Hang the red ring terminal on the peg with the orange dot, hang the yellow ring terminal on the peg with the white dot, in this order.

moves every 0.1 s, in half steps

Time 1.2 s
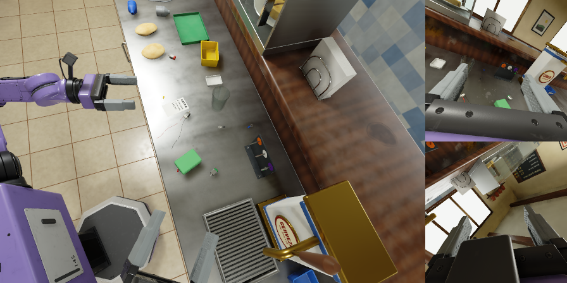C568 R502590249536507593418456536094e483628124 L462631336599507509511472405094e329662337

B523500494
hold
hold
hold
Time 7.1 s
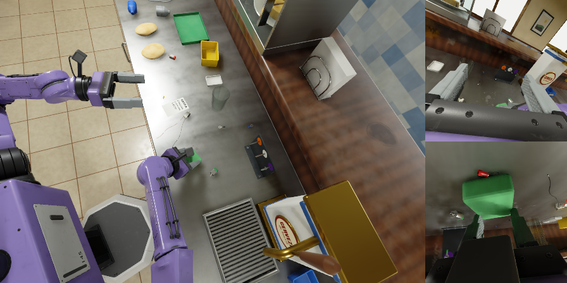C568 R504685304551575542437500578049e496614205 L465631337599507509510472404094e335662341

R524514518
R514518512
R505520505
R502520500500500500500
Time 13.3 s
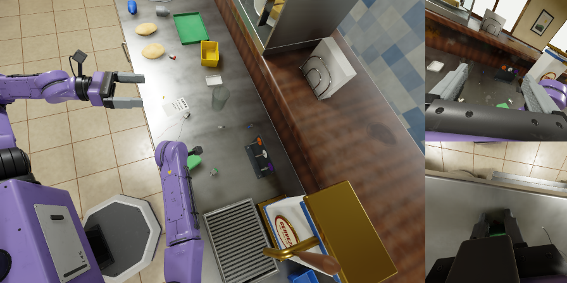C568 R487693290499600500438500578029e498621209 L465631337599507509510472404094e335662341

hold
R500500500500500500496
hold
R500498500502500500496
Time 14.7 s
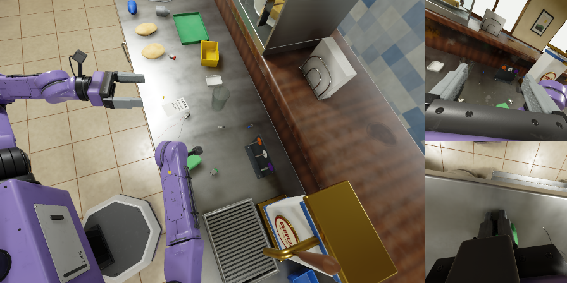C568 R488694291500600500438500578011e498621209 L465631337599507509510472404094e335662341

R487500478
R484500463
R486500455
R491498453500498500497
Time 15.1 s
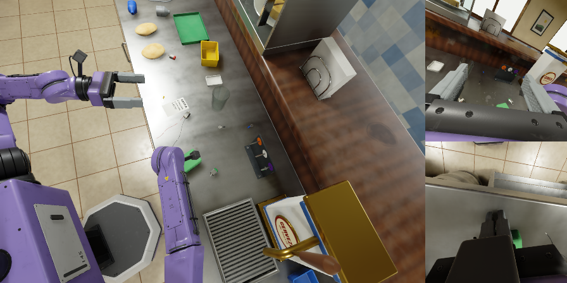C568 R485694286500600500438500578007e499620205 L465631337599507509510472404094e335662341

R494498455
R499500471
hold
hold
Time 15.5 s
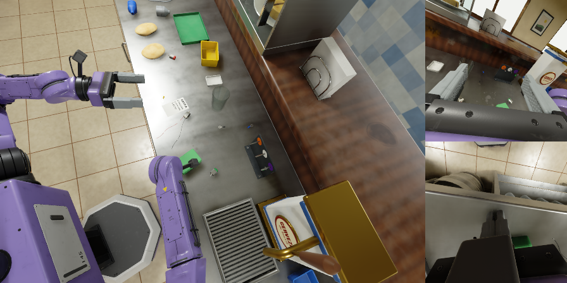C568 R485694280500600500437500578005e501619200 L465631337599507509510472404094e335662341

R500500500498500500506
hold
hold
R500500500500500500519
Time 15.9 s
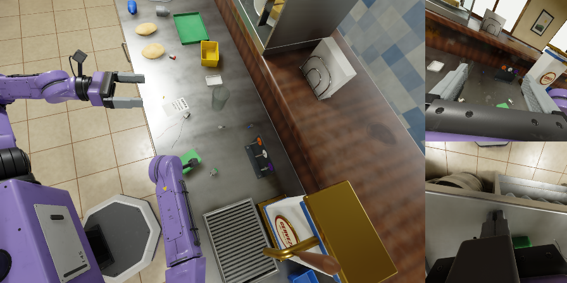C568 R485694280500600500437500578005e501619200 L465631337599507509510472404094e335662341

hold
hold
R502498500506500491500
R505494503517500480500
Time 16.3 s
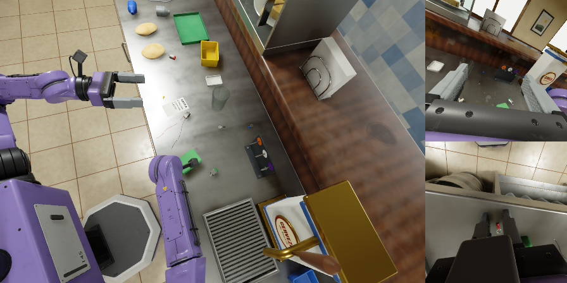C568 R485694280501600500437500578024e501619200 L465631337599507509510472404094e335662341

R509488506529502464500
R510484509541502450500
R512480509547502441500
R512476511550502440500
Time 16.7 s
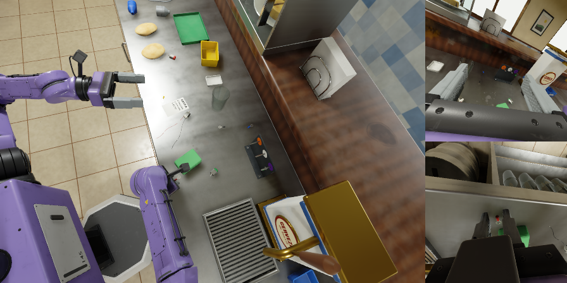C568 R487692281527594520438501579024e499613196 L465631337599507509510472404094e335662341

R510476511543502449500
R508480508535500459500
R505488505523500475500
hold
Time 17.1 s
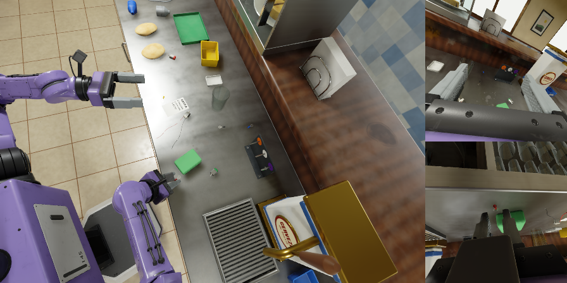C568 R488688283550578538439500579024e495607195 L465631337599507509510472404094e335662341

hold
hold
hold
R503508503500500500494
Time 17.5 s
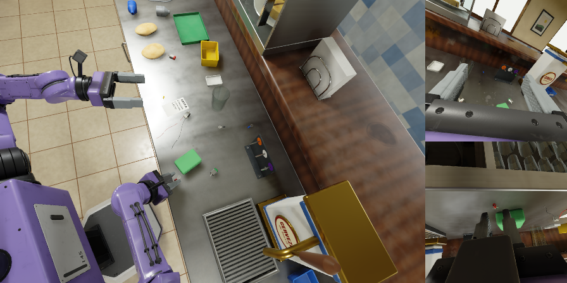C568 R488688283551576540439500579024e495607195 L465631337599507509510472404094e335662341

R505516503
R507522504
R507522504
hold
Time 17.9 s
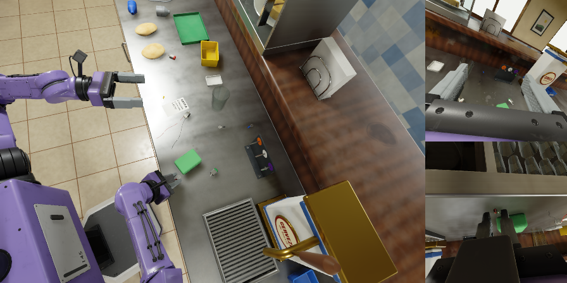C568 R490691284551576540439500579018e495608197 L465631337599507509510472404094e335662341

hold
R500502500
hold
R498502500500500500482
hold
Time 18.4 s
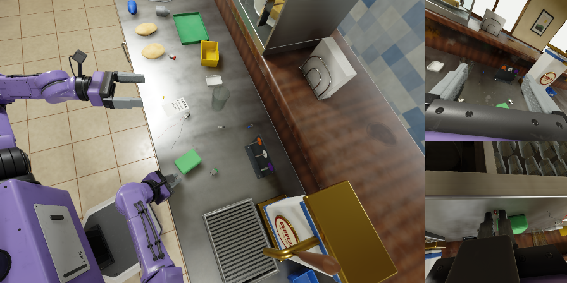C568 R490692284551576540439500579005e495609197 L465631337599507509510472404094e335662341

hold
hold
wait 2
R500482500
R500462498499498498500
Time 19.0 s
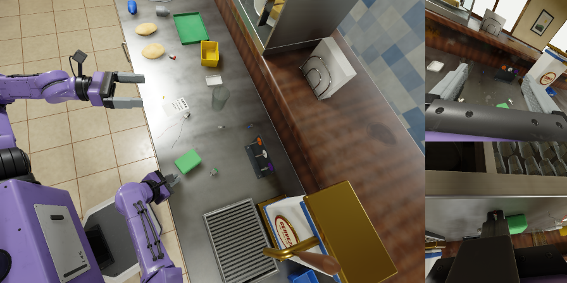C568 R490691284551576540439500579005e495608197 L465631337599507509510472404094e335662341

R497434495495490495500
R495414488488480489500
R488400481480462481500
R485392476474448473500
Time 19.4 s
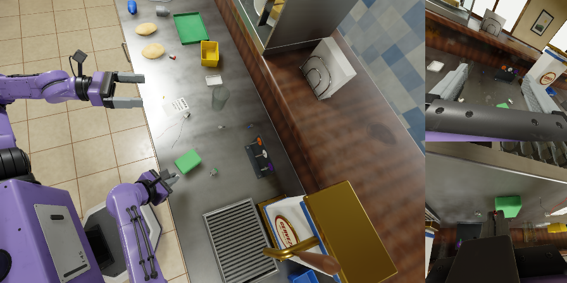C568 R488676282551575542428511569006e493602190 L465631337599507509510472404094e335662341

R486392474469440468500
R490396475467436465500
R502406482465436465500
R517420490465436465500
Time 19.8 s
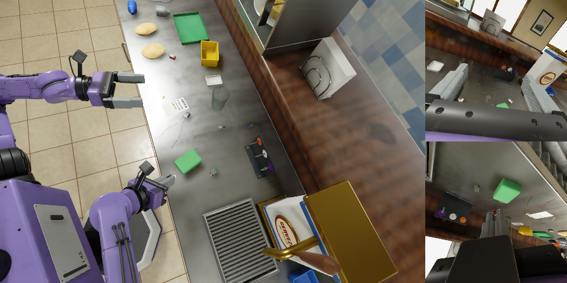C568 R487659278550574546414537534005e488596178 L465631337599507509510472404094e335662341

R539436501468436463500
R557450512468436463500
R577468523468436461500
R591480530471436460500
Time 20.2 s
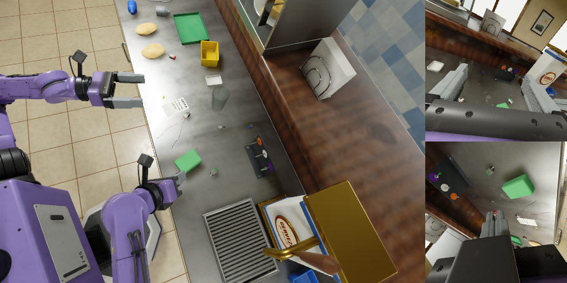C568 R497651280547573550419558493005e488596172 L465631337599507509510472404094e335662341

R602490537471436460500
R608496539471436458500
R612498539471436458500
R611498541472436456500
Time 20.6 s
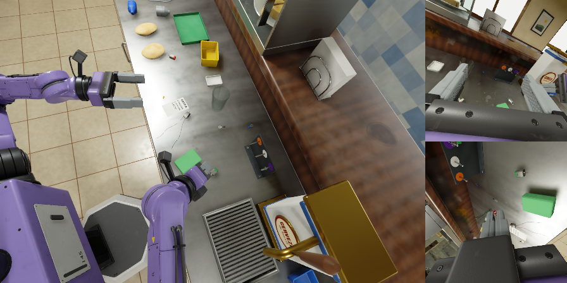C568 R515650286544571555444570455005e492601173 L465631337599507509510472404094e335662341

R611500541472438456500
R611502541474438455500
R612506539474438455500
R612510538474438455500
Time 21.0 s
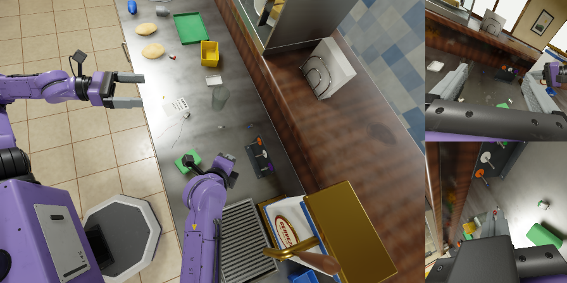C568 R534650293541569559484569430005e497606177 L465631337599507509510472404094e335662341

R605514534478442456500
R591516530481448460500
R570514523485460468500
R550510516489472477500
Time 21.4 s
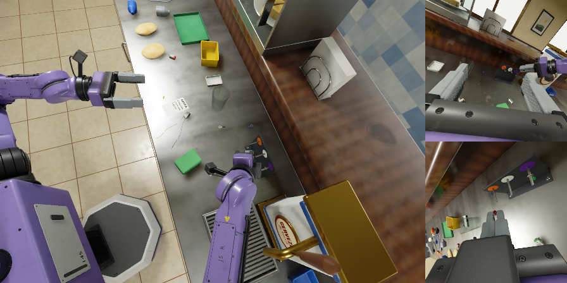C568 R549653298539568563519560423005e502614183 L465631337599507509510472404094e335662341

R527506509
hold
hold
hold
hold
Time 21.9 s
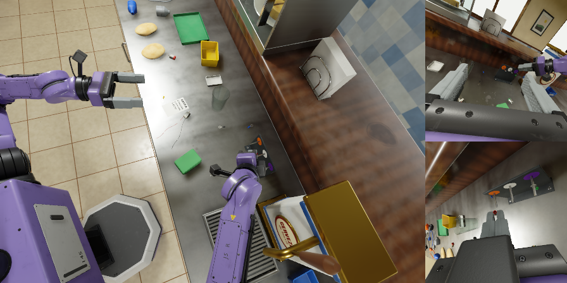C568 R551653299539567563525558423005e503615184 L465631337599507509510472404094e335662341

R500512510498498500500
R499526522
R498544534498498500500
R498554543498498500500
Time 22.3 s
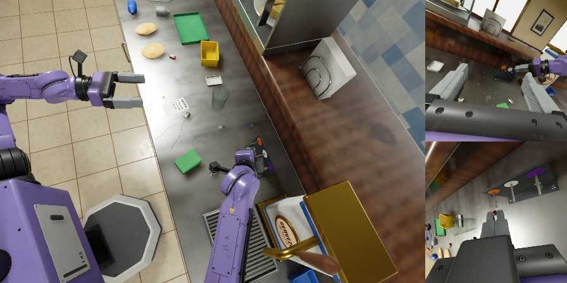C568 R551658302538568563526557422005e503617188 L465631337599507509510472404094e335662341

R498556543499496498500
R498552541
R505536530
R509522521
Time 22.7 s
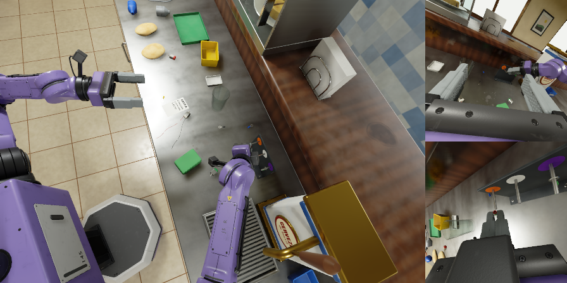C568 R552666309538568563528557422005e504621195 L465631337599507509510472405094e335662341

hold
R505502503500500500500
hold
hold
hold
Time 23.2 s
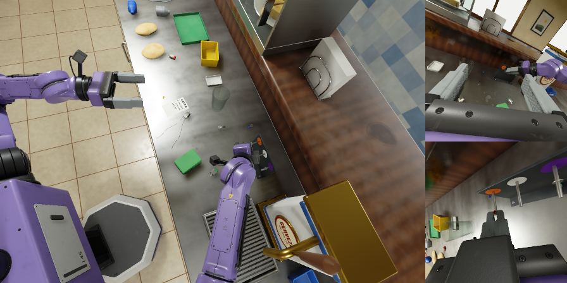C568 R553667310538568563528557422005e504623196 L465631337599507509510472404094e335662341

R502500500
R504500501
R506500501
hold
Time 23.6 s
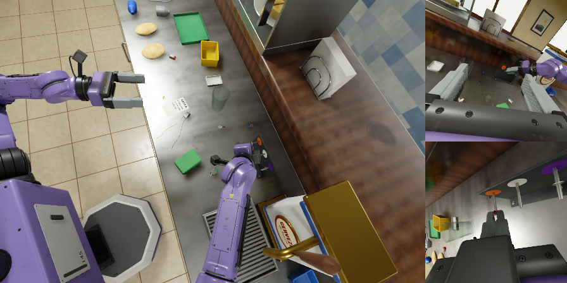C568 R553667310538568563528557422005e504623197 L465631337599507509510472404094e335662341

R506500501
R506500501
R508500502
R507500504
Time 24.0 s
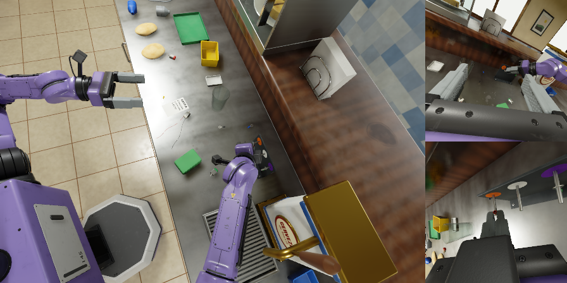C568 R554667310538568563528557422005e504623197 L465631337599507509510472404094e335662341

hold
hold
hold
R508498502
R513498505
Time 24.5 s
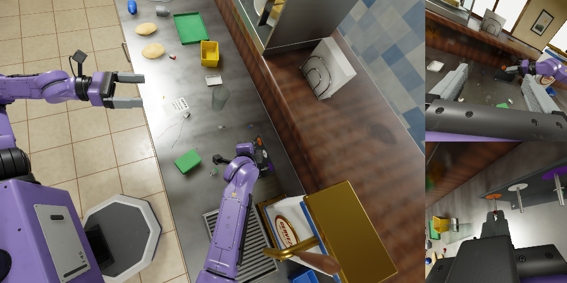C568 R555667310538568563528557422005e504624198 L465631337599507509510472404094e335662341

R519498507
R519500507
R514500503502502500500
hold
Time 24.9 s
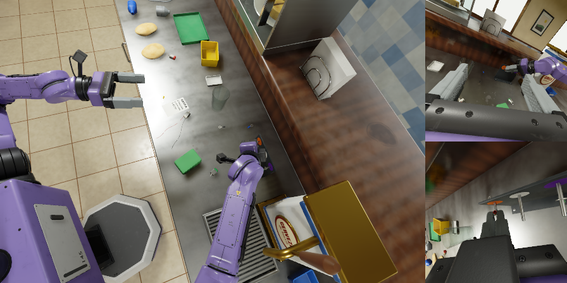C568 R558667312538568563527557422005e504626200 L465631337599507509510472404094e335662341

hold
R500498500500500500500
hold
R500500500
R500500500
R500500500500500500521
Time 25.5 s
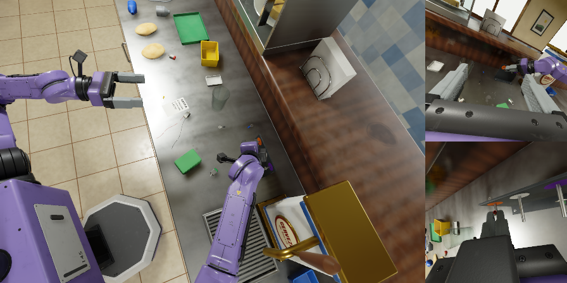C568 R558667312538568563527557422005e504626200 L465631337599507509510472404094e335662341

hold
hold
hold
R499494496
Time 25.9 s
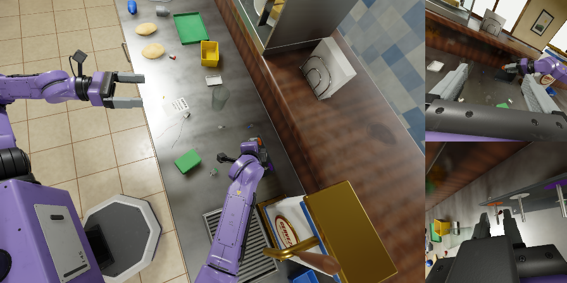C568 R558667312538568563527557422026e504626200 L465631337599507509510472404094e335662341

R498486489
R493474478
R485466468
R475458459500500500503
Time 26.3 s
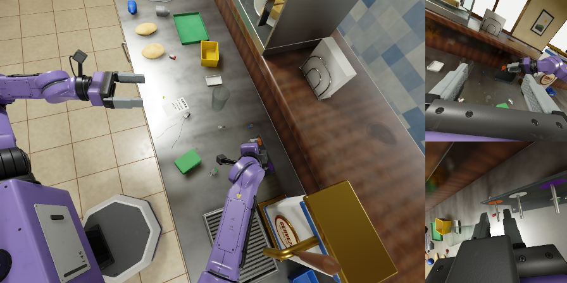C568 R557663309538568563527557422026e504623197 L465631337599507509510472404094e335662341

R465452450
R462454452498498500504
R467462459
R478474474
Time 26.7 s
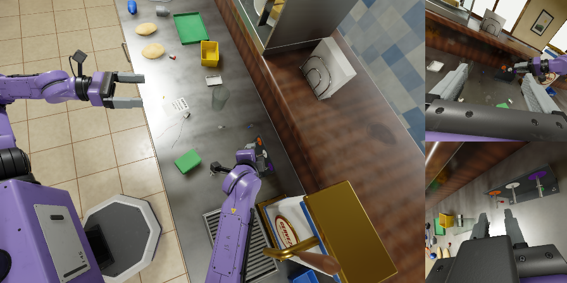C568 R551656301538568563528557422030e503617187 L465631337599507509510472404094e335662341

R489488487
hold
hold
hold
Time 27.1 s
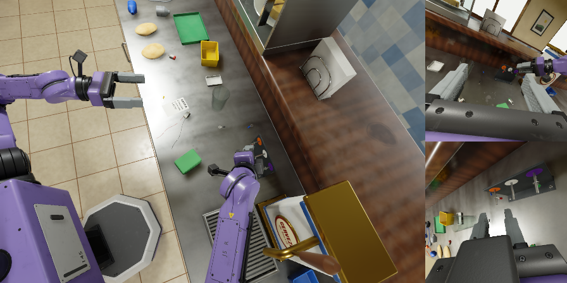C568 R550654300537568563528556422030e503616185 L465631337599507509510472404094e335662341

R500498498
hold
hold
R485498494 L502508507510502509497
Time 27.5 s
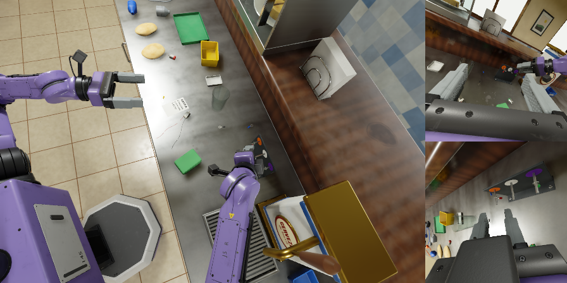C568 R550654299537568563528556422030e503616185 L465631337599507509510472404094e335662341

R466494486 L505518514520504517492
R440490469e485468459 L506534524538506532500
R421488452 L509544531550510541494
R415488428 L509550537558516549500
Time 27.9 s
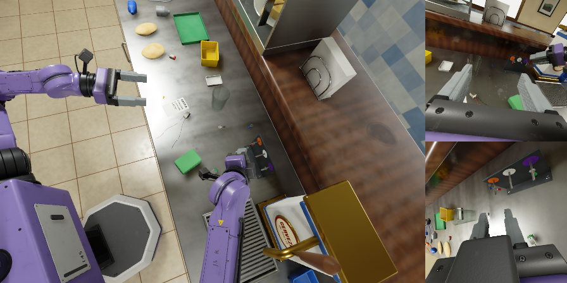C568 R542653295538568563528557422030e501612179 L466635340598520508510492401080e336658343

R419492408 L511554540560522551494
R434496389 L511556540559526553500
R449498379500500502500 L511556540559530553494
R459500373 L509556539557536553500
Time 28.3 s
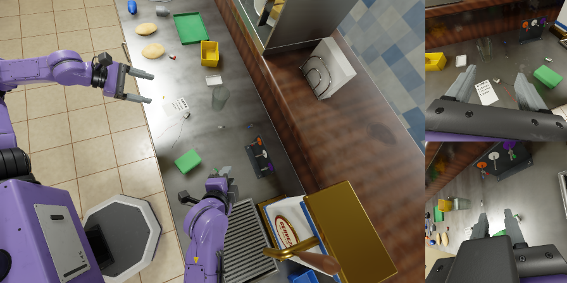C568 R530651278538568563528557423030e497609160 L468645347589546507493527404068e341650346

R464502370 L509554539555540552494
R466502368 L507554541551544552500
R466502370 L507554541549546551494
R468502379e468590387 L507554541545550550500
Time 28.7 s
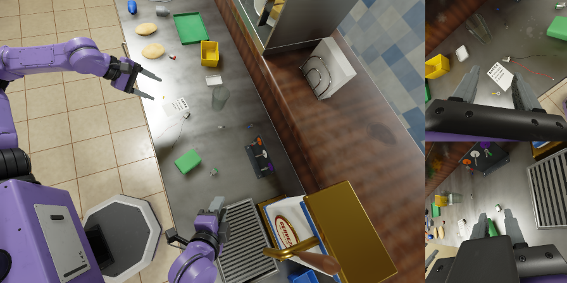C568 R523651256538567563528557423030e492618138 L470654354572569504459548422057e350641349

R471504390e472604405 L505554538544554550494
R478502414 L505554540537558550500
R485504437 L505552540533560549494
R490502465500502500500 L505552540529562550500
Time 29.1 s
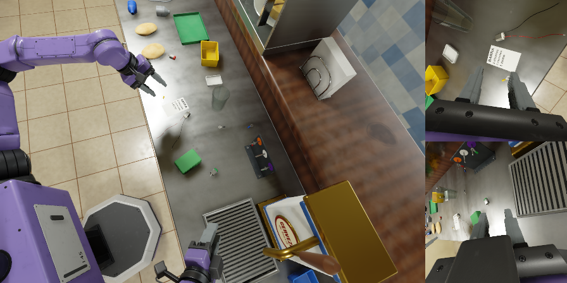C568 R519652240537568564528557423030e487633125 L471663361551586502425546453045e361631350

L503552538525564549494
L503552538521566548500
L501552537517568547494
L502550535512568544500
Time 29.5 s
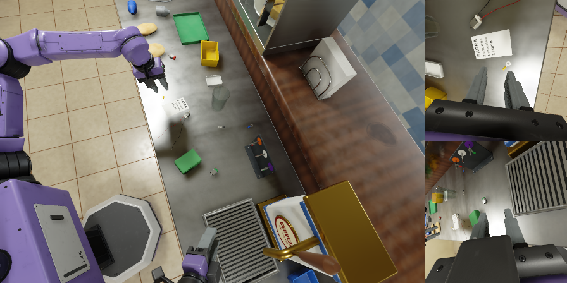C568 R518652238538567563527557423030e486636123 L471672367525597500403525492033e376624349

L500546533508566543500
L502538527504554536500
L502528519502540527500
L501516513501524515500
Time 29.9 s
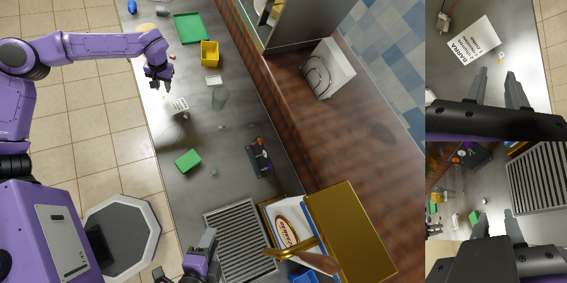C568 R518652238538567563527557423030e486635123 L472679372502600498403503525033e391621347

L499506506501512506497
hold
hold
hold
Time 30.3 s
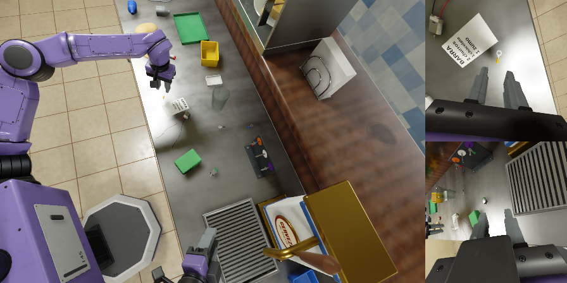C568 R518652238538567563527557423030e486635123 L471680373499600498405500530030e393621346

hold
hold
hold
hold
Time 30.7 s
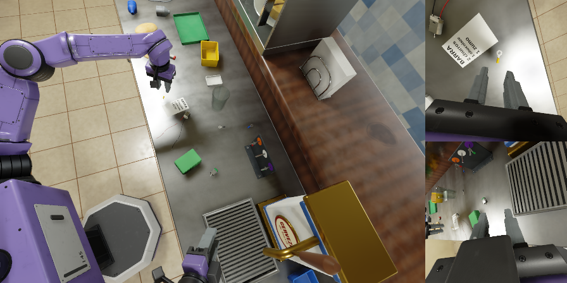C568 R518652238538567563527557423030e486635123 L472680373499600498405500530030e393621346

hold
hold
hold
L498514500500500500497
